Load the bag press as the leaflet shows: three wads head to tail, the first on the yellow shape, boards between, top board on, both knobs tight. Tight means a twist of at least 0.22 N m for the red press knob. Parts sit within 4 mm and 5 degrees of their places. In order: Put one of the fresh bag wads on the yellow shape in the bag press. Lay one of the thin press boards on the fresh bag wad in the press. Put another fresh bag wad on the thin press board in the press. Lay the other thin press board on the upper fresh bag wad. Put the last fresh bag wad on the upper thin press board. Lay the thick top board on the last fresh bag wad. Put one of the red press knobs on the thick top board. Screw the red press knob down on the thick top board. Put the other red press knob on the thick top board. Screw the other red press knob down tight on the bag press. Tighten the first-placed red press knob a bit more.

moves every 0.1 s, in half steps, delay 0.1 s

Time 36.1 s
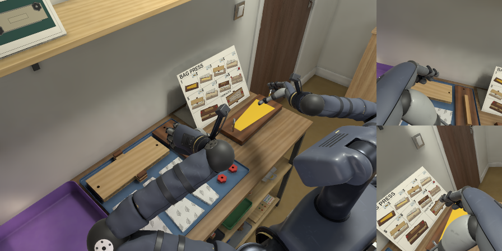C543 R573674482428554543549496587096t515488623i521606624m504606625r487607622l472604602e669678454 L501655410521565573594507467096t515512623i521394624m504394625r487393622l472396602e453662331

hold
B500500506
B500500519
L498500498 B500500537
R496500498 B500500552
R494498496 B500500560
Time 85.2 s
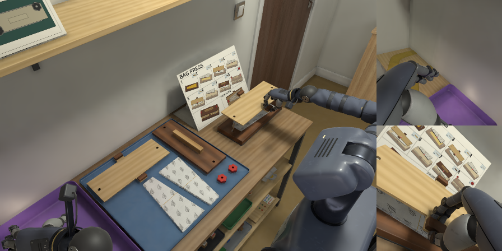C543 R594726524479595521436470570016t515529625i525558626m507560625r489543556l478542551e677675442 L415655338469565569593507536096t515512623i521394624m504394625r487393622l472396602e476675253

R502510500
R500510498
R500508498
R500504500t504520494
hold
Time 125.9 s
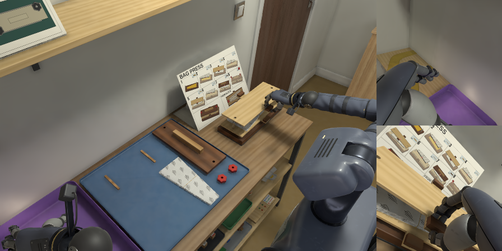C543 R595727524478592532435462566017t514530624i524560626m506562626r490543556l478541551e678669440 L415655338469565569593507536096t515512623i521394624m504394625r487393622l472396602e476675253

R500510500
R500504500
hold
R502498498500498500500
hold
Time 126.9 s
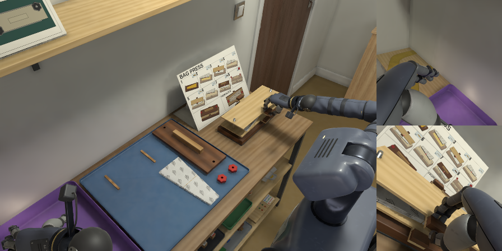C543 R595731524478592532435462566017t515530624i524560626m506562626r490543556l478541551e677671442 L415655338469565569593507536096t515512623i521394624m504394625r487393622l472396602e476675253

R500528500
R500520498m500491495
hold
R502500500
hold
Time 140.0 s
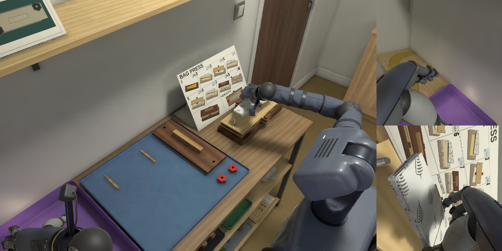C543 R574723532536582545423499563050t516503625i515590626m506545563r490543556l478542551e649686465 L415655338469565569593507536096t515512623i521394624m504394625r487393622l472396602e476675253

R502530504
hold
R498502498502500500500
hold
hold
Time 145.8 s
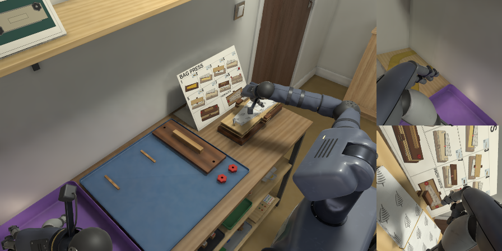C543 R576725534539581543427499569067t515491624i515602625m506544574r490540566l479539559e648686465 L415655338469565569593507536096t515512623i521394624m504394625r487393622l472396602e476675253

R502546504
R504534504
R504528504
R506526504
R504516502
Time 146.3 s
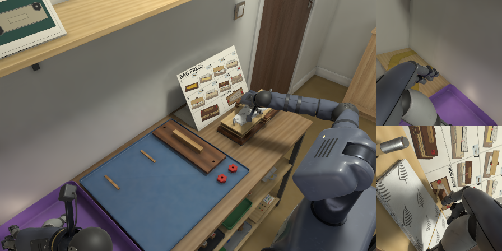C543 R576736535539581543427499569067t515491624i515602625m506544574r490540566l479539559e648688465 L415655338469565569593507536096t515512623i521394624m504394625r487393622l472396602e476675253

R502506502
R500500500
hold
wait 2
R500500500t500506500i500492501
hold
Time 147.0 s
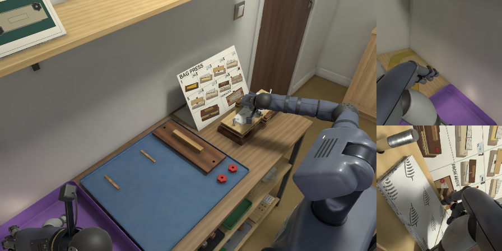C543 R576738536539581543427499569067t515491624i515602625m506544574r490540566l479539559e648688465 L415655338469565569593507536096t515512623i521394624m504394625r487393622l472396602e476675253

Rt500506500i500493500
Rt500505500i500495500
Rt500502500i500499500
Rt500508501i500493501m500500499r500500499l500500499
Rt501515502i501487502m500500497r500500497l500500497
Rt501519501i501483501
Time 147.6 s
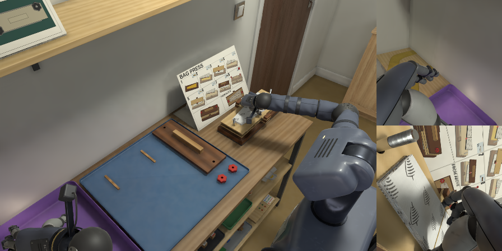C543 R576738536539581543427499569056t515498624i515593625m506544574r490540566l479539559e648688465 L415655338469565569593507536096t515512623i521394624m504394625r487393622l472396602e476675253

R500496500m500500497r500500497
R500486500i500483500m500500497r500500497l501500498
R500484500m500500497l501501498
R500490500m500500497r500500497l500501498
Rm500500497r500500497l500500498
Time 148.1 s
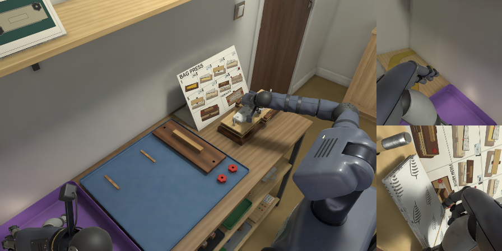C543 R576736536539582543427499569052t515501625i515591626m506544569r491540562l479540555e648688465 L415655338469565569593507536096t515512623i521394624m504394625r487393622l472396602e476675253

hold
Rm500500497r499501497l500501498
R502504502
R502510502
R500512502m500501498r500501499l500501498
hold
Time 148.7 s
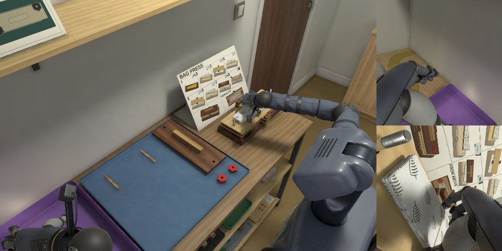C543 R577737536539581543427499569050t516502625i515590626m506544564r490540557l478541552e648688465 L415655338469565569593507536096t515512623i521394624m504394625r487393622l472396602e476675253

R500502500
Rt499515500r500502499
hold
Rt500507501i501493501r500501500
Rt501500500i500499500r500499501
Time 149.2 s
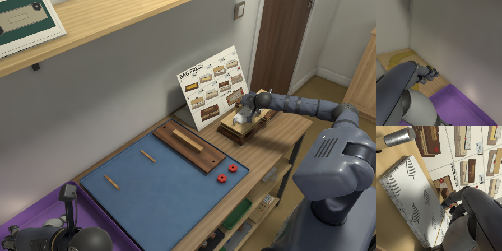C543 R577738536539581543427499569050t515502625i515590626m506545563r490543556l478542550e648688465 L415655338469565569593507536096t515512623i521394624m504394625r487393622l472396602e476675253

Rt501498500i500501500
Rt500497500i499503500
Rt500497500i500503500
Rt500493500i500508500m500499503r500499502l500499501
Rt500493499i501508499m500499507l500499503
Rm500498507r500499506l501498506
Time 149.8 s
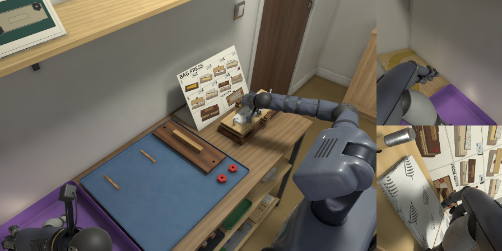C543 R577738536539581543427499569059t515496625i515596626m506545563r490541557l478542551e648688465 L415655338469565569593507536096t515512623i521394624m504394625r487393622l472396602e476675253

Ri500502500m500499507r500499504l500499504
Rt500499500m500500505
R500488500r500500502l500500502
R500468498
R498446496i500501500m500500501r500500502
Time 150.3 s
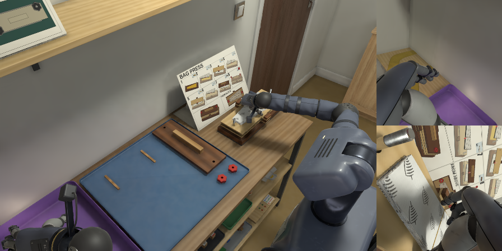C543 R577737536539581543427499569067t515491624i515602625m506543573r490540562l478540556e648688465 L415655338469565569593507536096t515512623i521394624m504394625r487393622l472396602e476675253

R496432494r500500502l500500502
R496436494
R496450496r500500502
R496470498l501499501
R498488498
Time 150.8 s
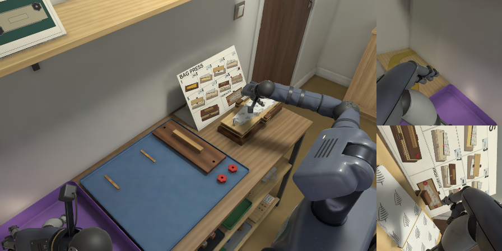C543 R576723535539581543427499569067t515491624i515603625m506543574r490540565l478540559e648686466 L415655338469565569593507536096t515512623i521394624m504394625r487393622l472396602e476675253

hold
hold
R500522500500500498500
R500546500498502498500
R500554502
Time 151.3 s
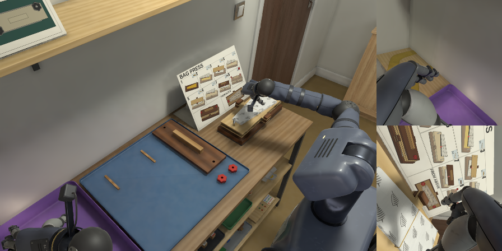C543 R575720535539581543427499569067t515491624i515603625m506543574r490540566l479539560e647686466 L415655338469565569593507536096t515512623i521394624m504394625r487393622l472396602e476675253

R502550504500502500500
R502544502
R504536502
R504530504
R504526506
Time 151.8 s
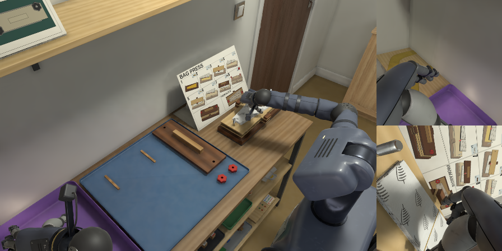C543 R576735535541581541428500570067t515491624i515603625m506543574r490540566l479539560e647688466 L415655338469565569593507536096t515512623i521394624m504394625r487393622l472396602e476675253

R502516504
hold
hold
Rt500506501i500496501
Ri500495501
Rt500506500i500495500
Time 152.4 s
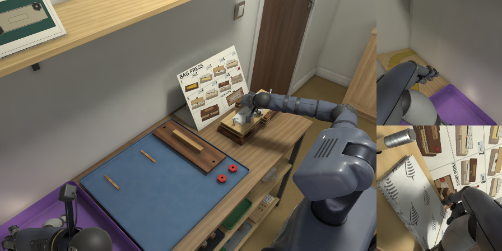C543 R576738536541581542428500570063t515494625i515600625m506543574r490540566l479539560e647689466 L415655338469565569593507536096t515512623i521394624m504394625r487393622l472396602e476675253

Rt500504500i500496500
Ri500496500
Rt500504500i500495500
Rt500502500i500498500
Rt500509501i500492501m500500498r500501498l500500499
Rt500515501i501486501m500500497r500500497l500500497
Rt500517501i501484501m500500497l501500497
Rt501518501i501483501m500500497r500500497
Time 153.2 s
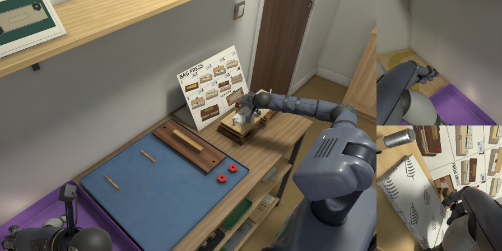C543 R576738536541581542428500570054t515499625i515594626m506543572r490540565l479539558e647689466 L415655338469565569593507536096t515512623i521394624m504394625r487393622l472396602e476675253

Rm500500497r500500497l501501497
Rm500500497
R502500502m500500497r499500497l500500498
R504500504m500500497r499500497l500500498
hold
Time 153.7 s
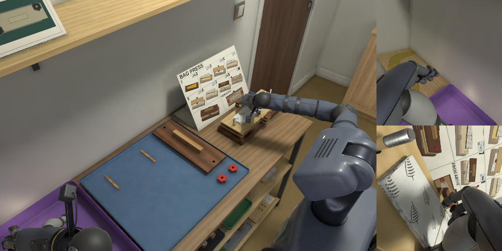C543 R577738536541581542428500570050t516502625i515591626m506543567r490540560l479540554e647689466 L415655338469565569593507536096t515512623i521394624m504394625r487393622l472396602e476675253

Rt500515500m500500497r500501497l500501498
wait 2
Rt500507500i500493500r499500500
Rt500499500i500499500m500500501r500499501l500500501
Rt500498500i500502500
Rt500497500i500503500
Rt500497501i500504501
Rt500493500i500507500m500500503r500500502l500500501
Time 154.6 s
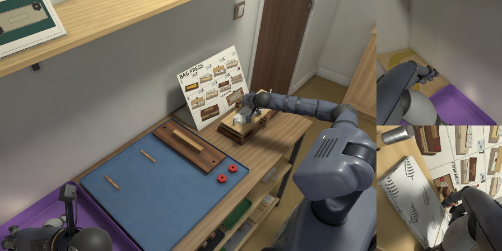C543 R577738537541581542428500570054t515500625i515593626m506543565r490540558l478541553e647689465 L415655338469565569593507536096t515512623i521394624m504394625r487393622l472396602e476675253

Rt500494499i500506499m500500506l501499504
Rt500495499i500504499m500500506r500501505
R500488500i500503499m500500505r500500504l500500503
R500468500m500500504l500500503
R498446496r500500502
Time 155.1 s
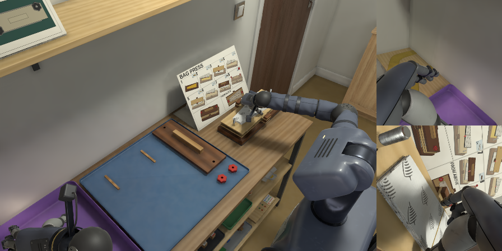C543 R577736537541581541428500570065t515492624i515600625m506543572r490540563l479540557e647689465 L415655338469565569593507536096t515512623i521394624m504394625r487393622l472396602e476675253

R496430494r500500502l500499502
R494432494i500503499
R496448494r500500502e494486504
R498470496
R500488500
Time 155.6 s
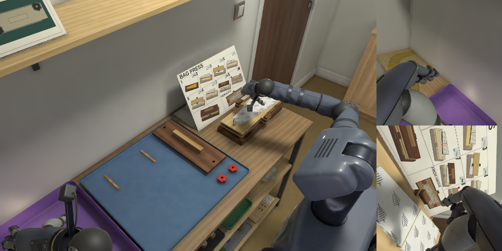C543 R576720535540581542428500570065t515492624i515600626m506543574r490540566l478539559e647686466 L415655338469565569593507536096t515512623i521394624m504394625r487393622l472396602e476675253

hold
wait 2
Rt500499500m500500501
Ri503504499m499501512
Rt500498499i506505499m499515535
Rt500497499i507505499m499537547
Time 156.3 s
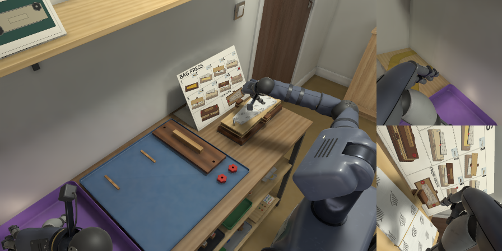C543 R576720535541581542428500570066t515491624i516600626m506543577r490540566l478539559e647685466 L415655338469565569593507536096t515512623i521394624m504394625r487393622l472396602e476675253

Ri506504499m501558537
Rm501543518
Rm501528502
Rm501512499
hold
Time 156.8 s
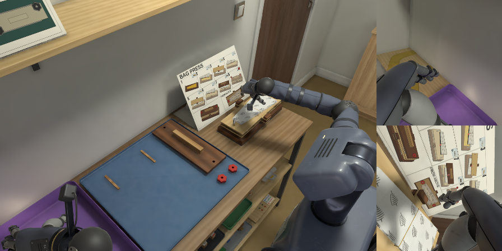C543 R576720535541581542428500570096t515488623i524605624m506602626r490540566l478539559e647685466 L415655338469565569593507536096t515512623i521394624m504394625r487393622l472396602e476675253

hold
R476500495494510504500t500511502i500493501m500493500
R451502491489520511500t500517502i500488501m500488500
R439502491487526515500t500515501i500487501m500489500
R435502490487530517500t500510500i500489500m500489500
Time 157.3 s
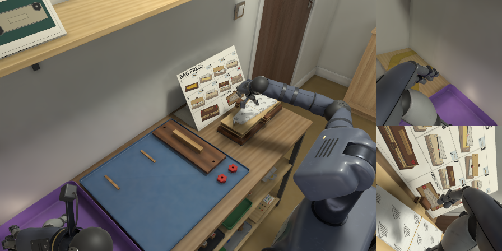C543 R569720534540586533436500577081t515500625i524596626m507597626r490540566l478539559e641687468 L415655338469565569593507536096t515512623i521394624m504394625r487393622l472396602e476675253

R433502488489530517500t500509500i500489500m500488500
R433502488489530519500t500505500i500490500m500488500
R435502488489530519500t500504500i500496500m500490500
R435502488491530519500t500502500i500496500m500495500
R435502488493530520500t500503500m500497500
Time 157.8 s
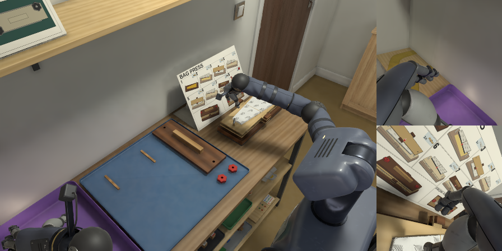C543 R550721530530595512461501592057t515510625i524582626m506581626r490540566l478539559e621691473 L415655338469565569593507536096t515512623i521394624m504394625r487393622l472396602e476675253

R437504486495530520500e440502501
R441504483495530520500t500503500
R445504481495530522500t500503499i500498499m500498499r500500499
R447506477497530522500t500501500i500499500m500500499r500501500
R450508473499530520500
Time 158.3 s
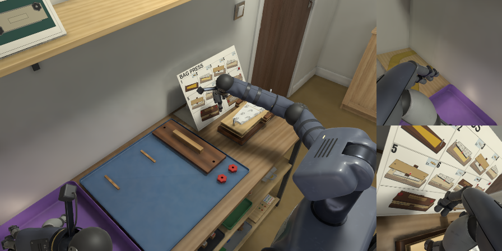C543 R533722525512599501489501599049t515515624i524579625m506579625r490540566l478539559e605693473 L415655338469565569593507536096t515512623i521394624m504394625r487393622l472396602e476675253

R454510469499530520500m500501500
R456510464501530522500
R460510462503528522500
R462512460503528522500
R465512456503530522500e477518491
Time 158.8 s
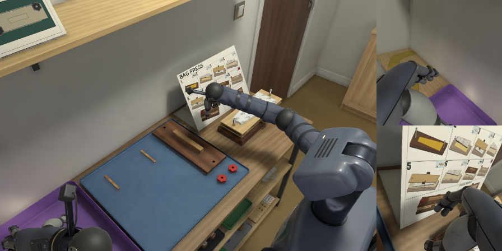C543 R519725516491600502517500598050t515514625i524579626m506579625r490541566l478539559e596698470 L415655338469565569593507536096t515512623i521394624m504394625r487393622l472396602e476675253

R467514454505530520500e477518489
R467514454507530520500e475522487
R467514450507530520500
R469514450509530520500
R469516452511530519500
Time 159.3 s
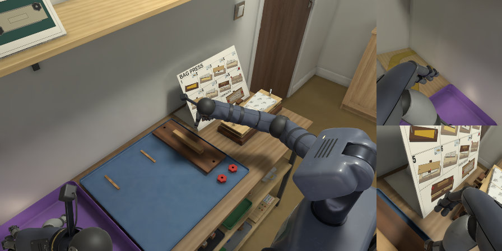C543 R509729503473595513545500589050t515514625i524579626m506579625r490541566l478539559e589704467 L415655338469565569593507536096t515512623i521394624m504394625r487393622l472396602e476675253

R467516450511530517500
R467514452511530515500
R472512458511526513500
R478512465511520511500
R489508481506512506500
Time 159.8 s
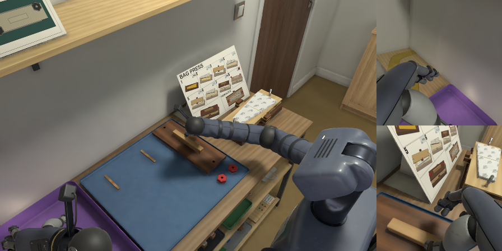C543 R500732491464588532567500574050t515514625i524579626m506579625r490541566l478539559e578711460 L415655338469565569593507536096t515512623i521394624m504394625r487393622l472396602e476675253

hold
hold
hold
R494518504
R490534507e500506496
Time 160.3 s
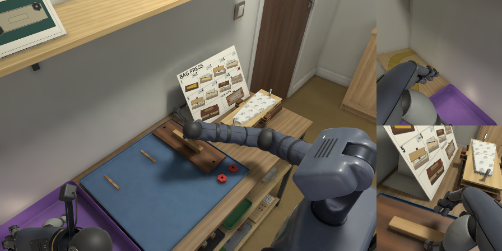C543 R499733489464587535570500572050t515514625i524579626m506579625r490541566l478539559e576713458 L415655338469565569593507536096t515512623i521394624m504394625r487393622l472396602e476675253

R492540508e502508496
R494536508e502510494
R494532504
R494528502
R496526502
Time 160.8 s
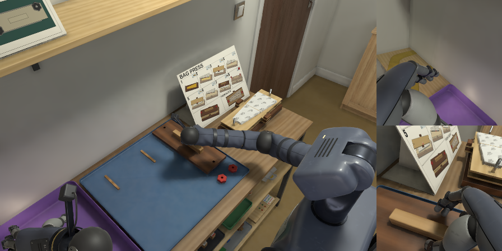C543 R497743491464587535569500572050t515514625i524579626m506579625r490541566l478539559e576715456 L415655338469565569593507536096t515512623i521394624m504394625r487393622l472396602e476675253

R498524504
R498514502
R500504500
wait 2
Rt500505500i500495500m500496501
hold
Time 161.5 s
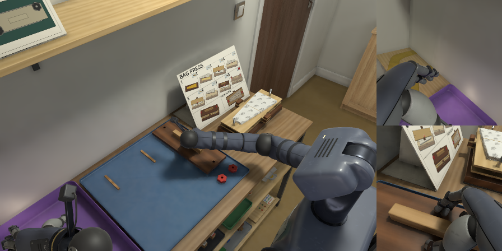C543 R496747492464587535569500572050t515514625i524579626m506579625r490541566l478539559e575717455 L415655338469565569593507536096t515512623i521394624m504394625r487393622l472396602e476675253

Rt500505499i500494499m500495500
Rt500505500i500494500m500494500
Rt500505500i500494500m500494500
Rm500495500
Rt500505500i500494500m500494500
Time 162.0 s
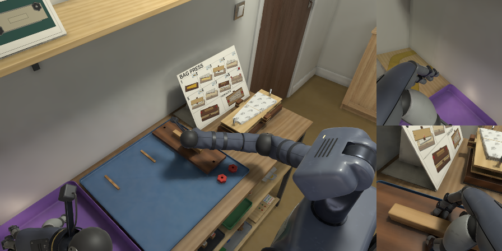C543 R497747492464587535569500572035t515521625i524570626m506571626r490541566l478539559e575717455 L415655338469565569593507536096t515512623i521394624m504394625r487393622l472396602e476675253

Rt500505500i500494500m500494500
Rt500505500i500494500m500494500
Rt500505500i500494500m500494500
Rt500505500i500499500m500497500
Rt500507498i499496498m500497498
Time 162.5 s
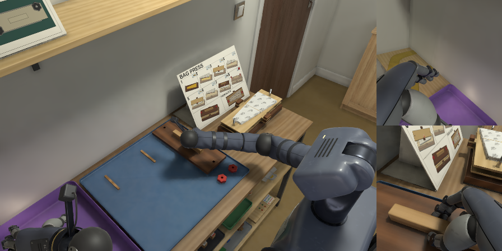C543 R497747492464587535570500572022t515527625i524563626m506564626r490541566l478539559e575717455 L415655338469565569593507536096t515512623i521394624m504394625r487393622l472396602e476675253

Rt501517495i498491497m499493496r500500497l501501498
Rt502525490i498486495m499488494
Rt503526490i498485495m499487494r500500497l501501497
Rt503526490i498484495m499486494r500500497
R500492500l500500498
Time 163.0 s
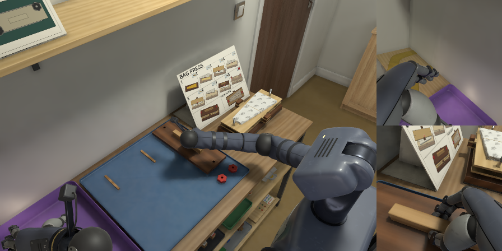C543 R496747492464587535569500572018t515529624i524563626m506563625r490541563l479540557e575717455 L415655338469565569593507536096t515512623i521394624m504394625r487393622l472396602e476675253

R500478500r500500497l500500498
R500454500500500502500t503527490i498485495r500500497l500500498
R502430500
R502414498r500501497l500501498e491460517
R500410498
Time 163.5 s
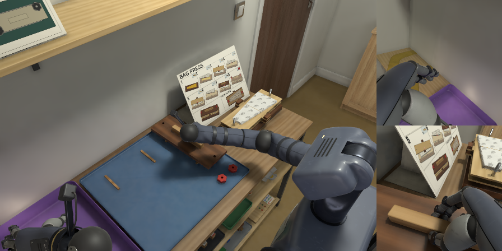C543 R496737492464587534569500572018t514529624i524562626m505563625r490541559l479540554e575714456 L415655338469565569593507536096t515512623i521394624m504394625r487393622l472396602e476675253

R500424500
R500444498r499501498l500501498e495458514
R500464498e501458516
Re502480508
hold
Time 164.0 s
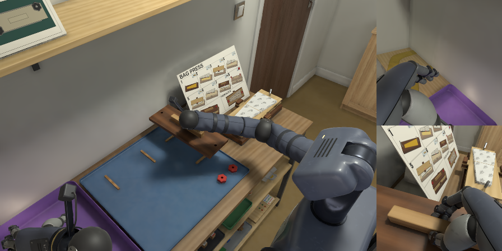C543 R496722492464587535569500572018t514529624i524562626m505563625r490542556l478542551e573703460 L415655338469565569593507536096t515512623i521394624m504394625r487393622l472396602e476675253

hold
hold
R513484513500488500500
R526472527500474500500
R534466534500466500500
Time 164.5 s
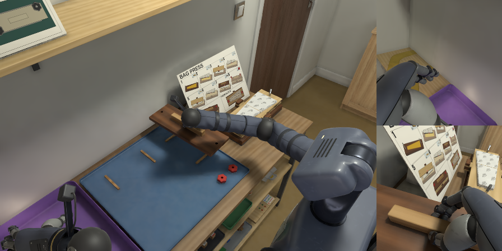C543 R498720494462587532565500576018t514529624i524562626m505562625r490542556l478542551e575702462 L414655338469565569593507536096t515512623i521394624m504394625r487393622l472396602e476675253

R534466538500464500500e574484534
R532466538500464502500e574482530
R530464538500462502500t505527490r500501500e572484524
R532464538500462500500e567486518
R532464538500464500500e563484514
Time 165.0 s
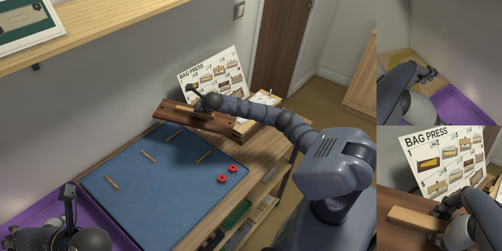C543 R506712504453587517534500594018t514529624i524562626m505562625r490542556l478542551e594699470 L415655338469565569593507536096t515512623i521394624m504394625r487393622l472396602e476675253

R532464538500464500500e561480513
R532464538500464502500e557482509
R532464538500464502500e552480507
R532466538500464500500
R532466538500464500500
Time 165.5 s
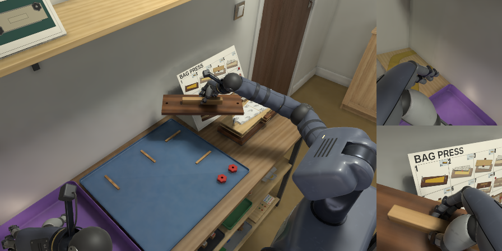C543 R514704514451587499500501600018t515529624i524562626m505562625r490543556l478542551e611694473 L415655338469565569593507536096t515512623i521394624m504394625r487393622l472396602e476675253

R534466540500464500500i497485494m500488495
R540472540500464500500
R548478539500464502500
R560486541500464502500
R574496540500464500500
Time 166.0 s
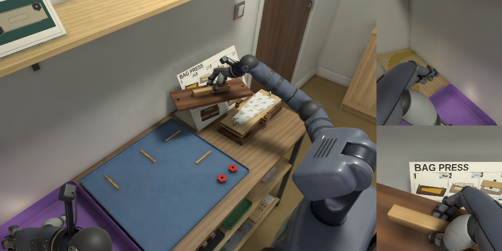C543 R526697525454587482465501594018t515529624i524562626m506562625r490543556l478542551e619690473 L415655338469565569593507536096t515512623i521394624m504394625r487393622l472396602e476676253

R586512533500468500500
R594526529500474500500
R596534525502480500500
R595538521502484500500
R593540519500484498500
